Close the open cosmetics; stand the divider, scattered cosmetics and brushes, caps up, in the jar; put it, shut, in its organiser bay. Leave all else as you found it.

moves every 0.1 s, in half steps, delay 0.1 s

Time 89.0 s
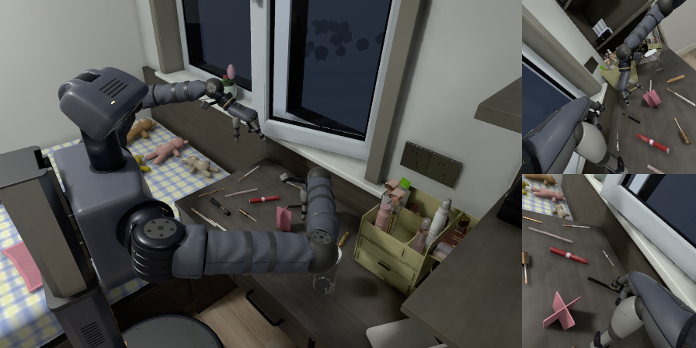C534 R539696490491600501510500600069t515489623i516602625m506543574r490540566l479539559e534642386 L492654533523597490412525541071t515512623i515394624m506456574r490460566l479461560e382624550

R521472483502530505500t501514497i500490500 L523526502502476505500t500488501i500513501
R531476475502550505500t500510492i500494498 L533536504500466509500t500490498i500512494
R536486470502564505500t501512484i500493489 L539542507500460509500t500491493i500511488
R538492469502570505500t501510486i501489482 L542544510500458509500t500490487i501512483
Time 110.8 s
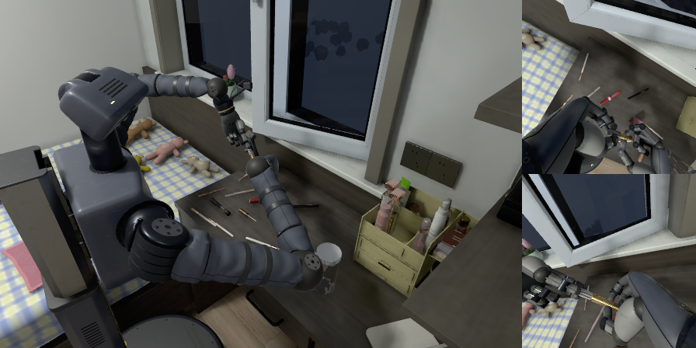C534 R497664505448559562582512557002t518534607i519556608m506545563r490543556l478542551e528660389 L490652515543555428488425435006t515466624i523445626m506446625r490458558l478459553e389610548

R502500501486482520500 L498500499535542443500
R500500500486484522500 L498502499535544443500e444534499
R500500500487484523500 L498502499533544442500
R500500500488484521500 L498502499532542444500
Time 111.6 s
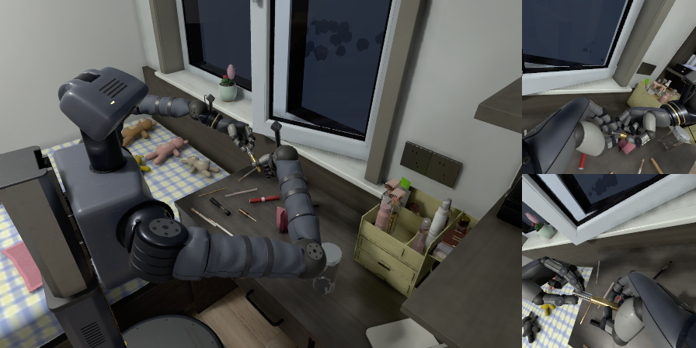C534 R496664504420548535557545568002t518534607i519556608m506545563r490543556l478542551e529654392 L490652515543555428413503450006t515466624i523445626m506445625r490458558l478459553e369626548

R500502500491488516500 L500504500524532461500
R499500502492490514500 L502502501525530459500e507568494
R500500500492490514500 L502500501525530459500
R500500500490486517500 L500502500528536453500
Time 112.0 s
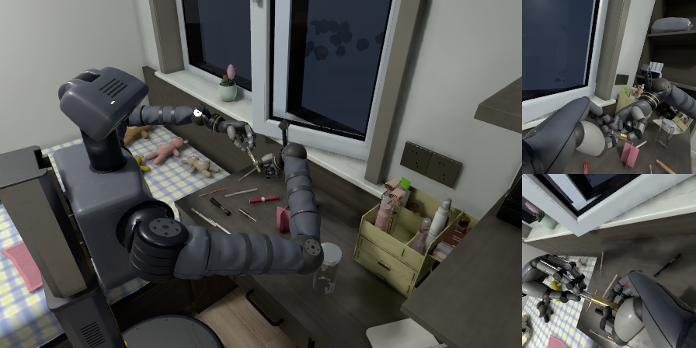C534 R496663504412541525546556569002t518534607i519556608m506545563r490543556l478542551e528655396 L490652515543555429411537474006t515466624i523445626m506446625r490458558l478459553e369639547

R500502500487484518500 L501502498531542446500e540602481
R502502501486484520500 L500502500535544443500e555608475
R501500503488484521500 L501502503535544443500
R499500502488484521500 L502500501535544441500e582570474
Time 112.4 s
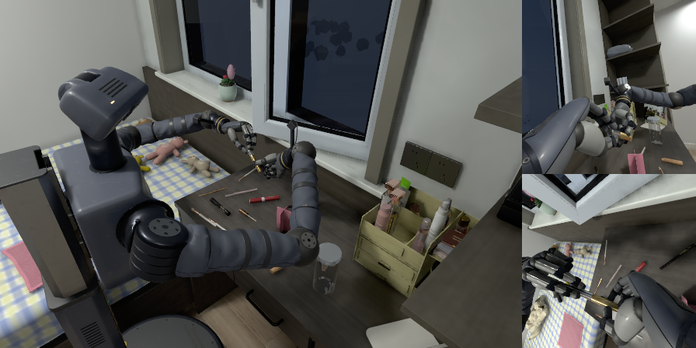C534 R496663503405529511528568568002t518534607i519556608m506545563r490543556l478542551e527655402 L490653515543555428431571513006t515466624i523445626m506445625r490458558l478459553e377659543

R500500500488484521500 L501500498535544441500
R501500498486484520500 L501502498535544443500
R498500499486484520500 L503500499536544444500t499494498m500503499
R498500499486484520500 L503500499537546442500
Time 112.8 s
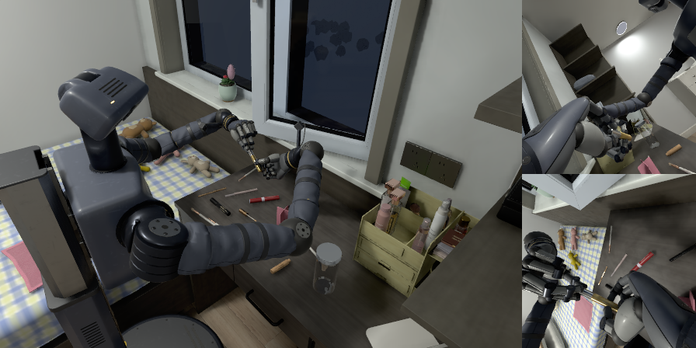C534 R496663503401514497509577563002t518534607i519556608m506545563r490543556l478542551e523654410 L491653516544554429477584550006t515466624i523445626m506445625r490458558l478459553e395670538

R500500500488484521500 L501500498537546442500e580474497
R500500500488482521500 L501500498536544444500
R497500501486482520500 L500500500536544446500e561456501
R497500501491488516500 L500500500528534458500
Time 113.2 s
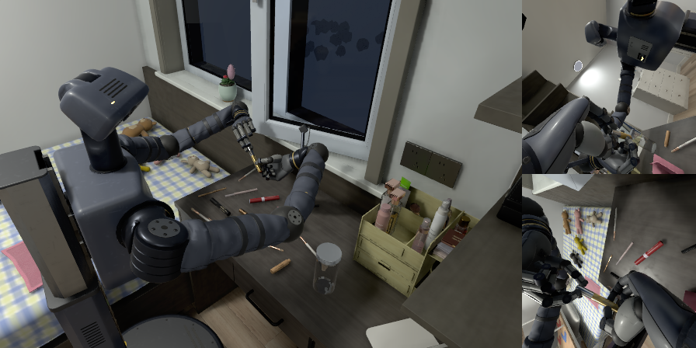C534 R496662502401496484488582555002t518533607i519556607m506545563r490543556l478542551e518652420 L491653515544555429532565569006t515466624i523445626m506446625r490458558l478459553e412666537

R498500499496494509500 L498498499516520474500
R499500497498496504500 L499500497508510488500m500501500
hold
hold
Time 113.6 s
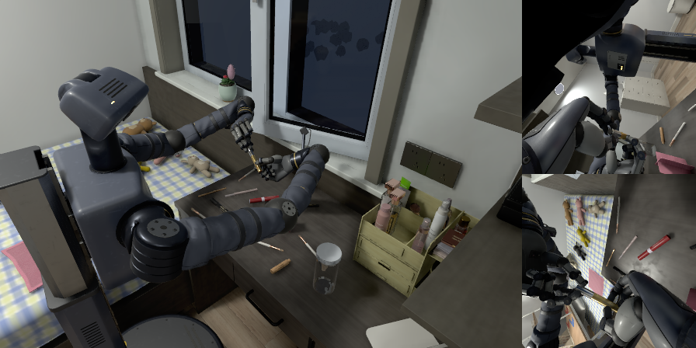C534 R495662502403489479480583552002t518533607i519556607m506545563r490543556l478542551e515650425 L491653515543555428552550569005t515466624i523444626m506447625r490458558l478459553e419661537

hold
Rt499507496i501494497 Lt499497499i500503499
Lt500499500i500501500m500500499
Lt500501500i500499500m500498500
Lt500503500i499497500m500497500
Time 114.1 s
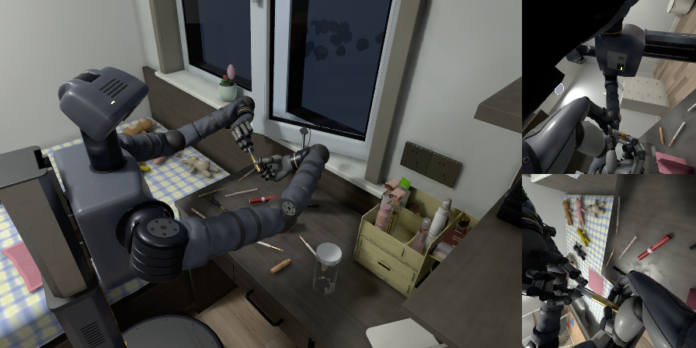C534 R495662502403490479480583552002t517533607i519556607m506545563r490543556l478542551e515650425 L491653515543555428552550569006t515467624i524444626m506447625r490458558l478459553e419660537

Lt500504500i499496500m500496501
Lt500507500i500491499m500489500r500501502l500501501
Lt500508500i500487499m500484500r500502503l500501504
Lt500505500i500491500r501503504
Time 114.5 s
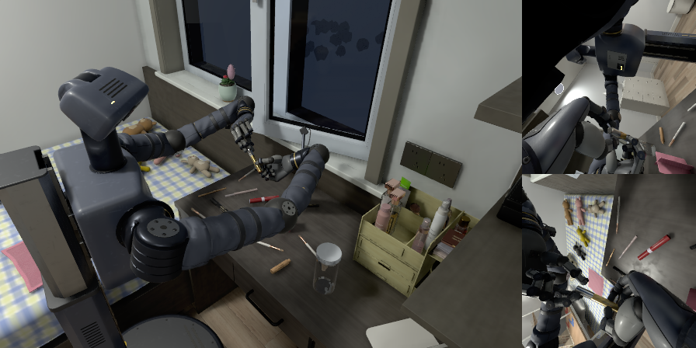C534 R495662502403490479480583552002t517534607i519556607m506545563r490543556l478542551e515650425 L491653515543555428552550569016t515471624i523439626m506441625r490458558l478459553e419660537

Li500496500m500495500r501502503l500500503
Lm501501500r500500502
L500498500499498502500i500501500r500500502l500500502
L498496504496494509500r500500502
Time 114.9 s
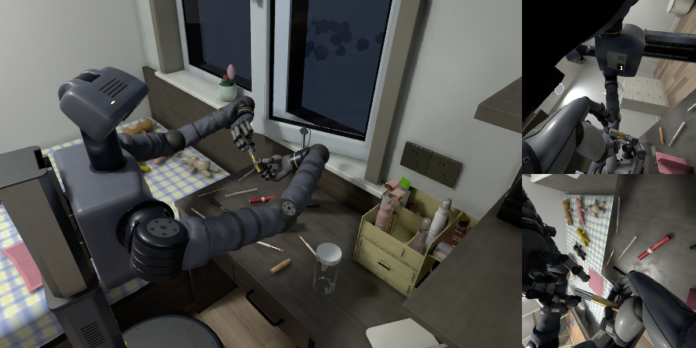C534 R495662502403490479480583552002t517534607i519556607m506545563r490543556l478542551e515650425 L491653515543555428552550569031t515476624i523430625m506430625r490461562l478460557e419660537

L497494507490488517500r500500502
L493492510484482526500r500499502l501501502
R501504494500500496500t502507497 L489492519488476527500
R503514479505502485500 L482492534500468524500l501501501
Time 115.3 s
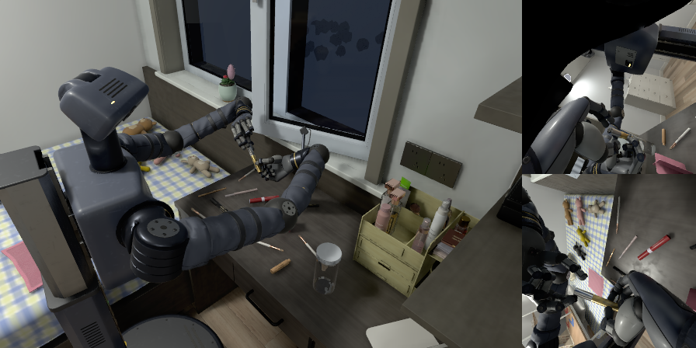C534 R495662502403490479480583552002t517534607i519556607m506545563r490543556l478542551e515650425 L490652517543555428538561570030t515476624i523431626m507431625r490460565l478460559e416662538

R503526460510504469500 L482500536512460523500r500500501
R503534440515504456500 L488512525515456524500e422492522
R504542429520506447500e551514387 L497522516517454525500e424488518
R503552420520506441500 L502528514516452527500
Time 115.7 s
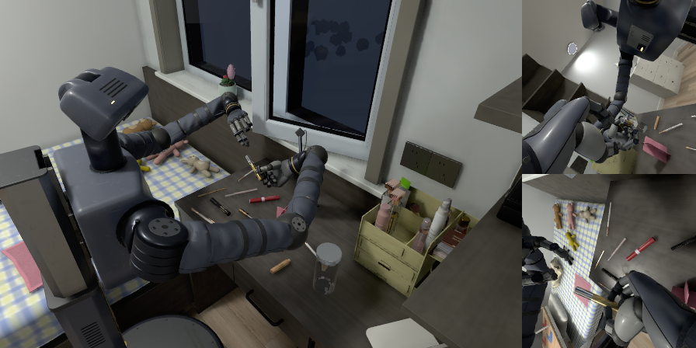C534 R496668494402512481499582557002t517534607i519556607m506545563r490543556l478542551e522655411 L487653525549567445505561579030t515476624i523431626m507431625r490460566l479461560e402661542

R501558415522506437500 L503534512515450531500
R498562413525506435500 L506538511509448533500
R496562412525506435500 L508540510507448534500
R496568412524506436500 L509544509505450533500
